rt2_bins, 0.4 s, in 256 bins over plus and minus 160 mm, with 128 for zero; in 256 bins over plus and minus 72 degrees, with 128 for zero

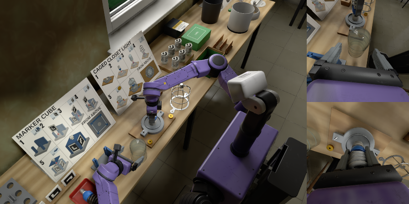R 495 -53 90, 0 0 -100, 58 -81 0, 44. L 431 184 116, 12 -81 -58, -99 -14 0, 94. Base. Camera 28 540 1153, 38 -49 -78, -79 -61 -1

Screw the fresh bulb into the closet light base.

0 128 128 128 128 128 48 150 130 116 120 128 128 128 0 128 128 128
